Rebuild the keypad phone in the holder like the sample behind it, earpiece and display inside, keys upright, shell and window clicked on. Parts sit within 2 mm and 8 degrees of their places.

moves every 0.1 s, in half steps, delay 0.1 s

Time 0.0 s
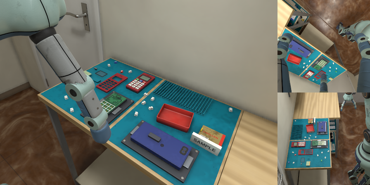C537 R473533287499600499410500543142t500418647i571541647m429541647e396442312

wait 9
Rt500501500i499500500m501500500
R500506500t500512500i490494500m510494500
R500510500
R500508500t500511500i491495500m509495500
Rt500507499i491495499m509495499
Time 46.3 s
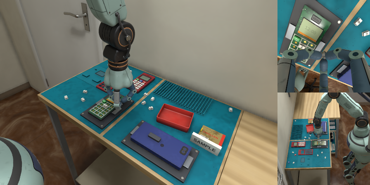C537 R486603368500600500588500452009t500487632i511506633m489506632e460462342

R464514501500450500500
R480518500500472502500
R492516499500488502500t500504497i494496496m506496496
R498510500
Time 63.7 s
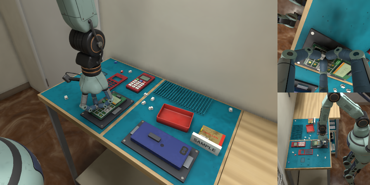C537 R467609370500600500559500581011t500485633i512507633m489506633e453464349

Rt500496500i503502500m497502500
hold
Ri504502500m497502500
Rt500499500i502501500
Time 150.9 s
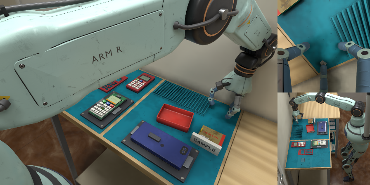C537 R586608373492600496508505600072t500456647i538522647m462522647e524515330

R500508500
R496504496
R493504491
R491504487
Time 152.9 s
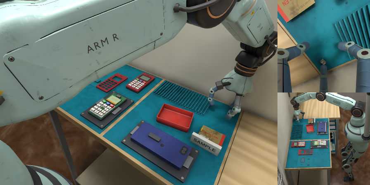C537 R584605370492600496508504600072t500456647i538522647m461522647e523508328

hold
R497500494500504500500t500507494i490494487m511494486
R493500487502510498500t500511489i490494486
R494500481502518496500t500511487i491494488m509495488
R496498482502526496500t500510491i492495495m508495495
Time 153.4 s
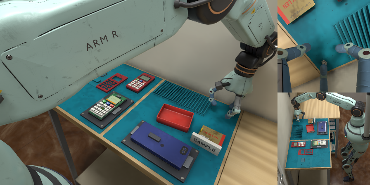C537 R583605369493600497511504599055t500462642i530517638m471517638e523505328

R500500484502530496500i491494499m509495499
R503500490503532494500i493496499m505497499
R508500497505534494500t500503499i495497499m505497499
R514498503504532496500t500505500i496498500m504498500
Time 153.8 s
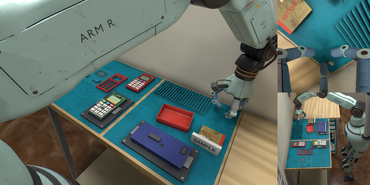C537 R583605366496600500533501594035t500472633i521512633m479512633e522500326

R519500512504532496500t500507500m503498500
R522502518506534497500t500503499i498499499m502499499
R528502527506532497500t500503500i499500500m501500500
R531504531506530497500t500500499i497498498m503498498
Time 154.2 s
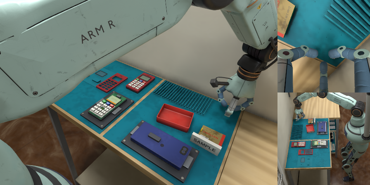C537 R587605368500600505556496583026t500478633i517510633m482510633e523501325

R527514531504524496500t500503498i494497497m506496497
R524522526502518498500t500501500i499499500m501499500
R514524517502510498500t500501501i502501501m498501501
R507522507i504502502
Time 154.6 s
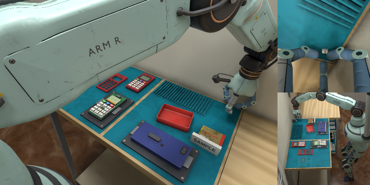C537 R593608374503600507570493571018t500480631i514508630m486508631e525510327

hold
R500504500
hold
hold
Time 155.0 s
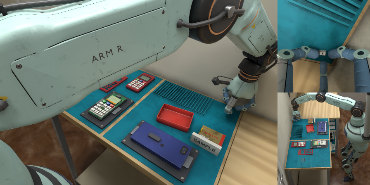C537 R594611375504600508571492570024t500480633i517510632m483510632e525513328

R500508500
R500516498
R500518498
R500514500
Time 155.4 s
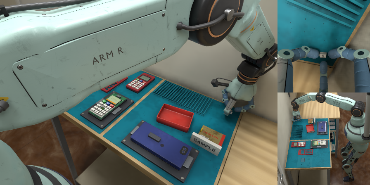C537 R594613375504600508571492570024t500480633i517510632m483510632e526514328

R500512500
R500508500t500506500i496498500m504498500
R500504500
Ri496498500
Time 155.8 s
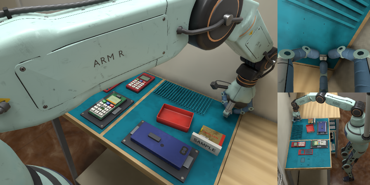C537 R594615375504600508571492570020t500482633i516509632m484509632e526516328

Rt500504500i496498500m504498500
Rt500504500i496498500m504498500
Rt500504500i496498500
Rt500499500i496497500m499500500
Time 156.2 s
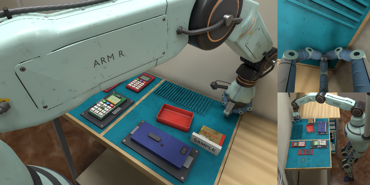C537 R594615375504600508571492570011t500487633i512507633m488507633e526516328

Rt500501498i498499498m503498498
Rt500504496i495497495m506496495
Rt500505496i495497495m508496495
Rt500505497m507496496
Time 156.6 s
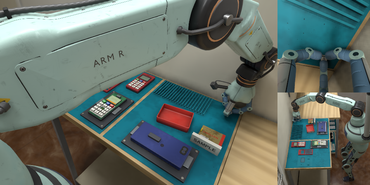C537 R594615375504600508571492570010t500487632i511506632m488507632e526516328

R500492500
R498480500
R490466499500504500500
R480458498500510502500
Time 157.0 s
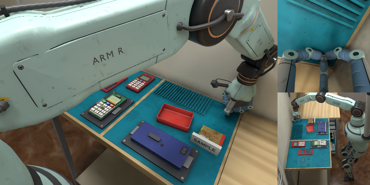C537 R594612375504600508571492570010t500487633i511506632m488507632e526515328

R456458498500520502500
R430462497500532504500
R408472497500540504500
R398486496499546506500t500505497i493497496m506496496
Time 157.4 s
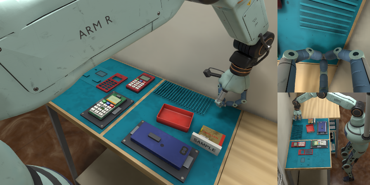C537 R582604375504600507583493555009t500488632i511506632m489507632e520499328

R394496494499548506500t500506497i493497495m507495495
R394500494499548506500t500506496i492496494m508495494
R394500494497546506500
R392500496497548506500
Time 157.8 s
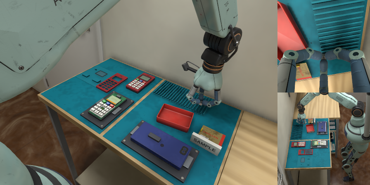C537 R559603374503600506597495522009t500488633i511506632m489507632e510483329

R394500496499548506500
R394498494500548504500
R396498494498548504500
R394500494497548506500
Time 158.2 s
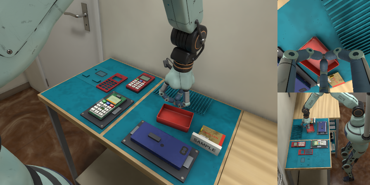C537 R536603372503600505599498486009t500488632i511506632m489507632e499474330

R394500496499548506500
R396500496500548504500
R394500494498548504500
R396500494498546504500
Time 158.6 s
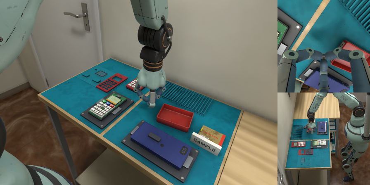C537 R512603371502600503588500452009t500488632i511506632m489507632e488467332

R394500496498548504500
R394500496498548504500
R394500496500548504500
R400500494500546502500
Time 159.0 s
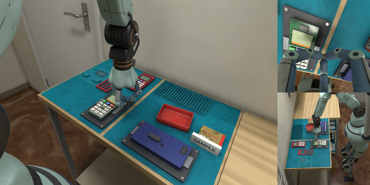C537 R489603370501600501565500424009t500488632i511506632m489507632e476463334

R418506496498538502500
R438514496498530502500
R466518499500518502500
R488516501
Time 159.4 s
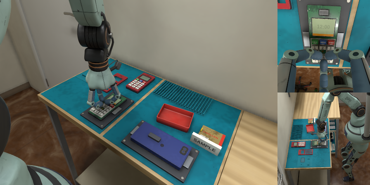C537 R473605369501600500544500410009t500488632i511506632m489507632e467462336

R496510500500502502500
hold
R500500500m508494493
hold
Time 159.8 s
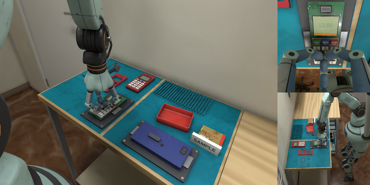C537 R472607369500600500542500409009t500488632i511506632m489507632e466464338

R502500500
R504502500
R508502501
R506504503
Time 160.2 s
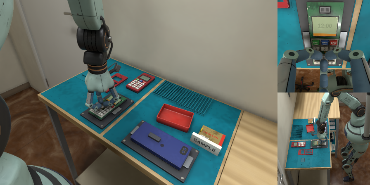C537 R472607369500600500542500409009t500488633i511506632m489507632e467464338

R502506502
R502508500
hold
R500504500
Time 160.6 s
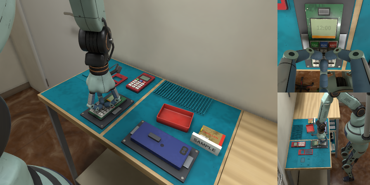C537 R473608370500600500542500409009t500488633i511506632m489507632e467465339

R500504500t500505497i494498496m506495495
Rt500502499i498499499m502498499
Rt500499500i501501500m499501500
Rt500496500i503502500m497502500
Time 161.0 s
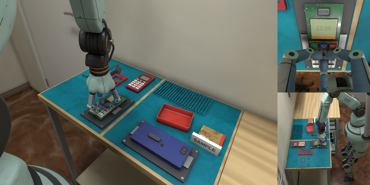C537 R473609370500600500542500409009t500488633i511506632m488507632e468465339

hold
Rt500496500m498501500
Ri502501500
hold
Rt500497500i504502500m497502500
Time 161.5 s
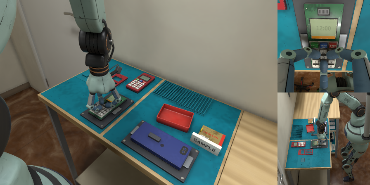C537 R473609370500600500542500409017t500483633i514508632m486508632e468465339

R500494500t500497500
R500490500
hold
hold
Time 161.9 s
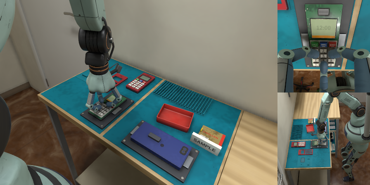C537 R473607370500600500542500409023t500480633i517510632m483510632e467464338

hold
R500494500
R500488500
R500488500
R500490500
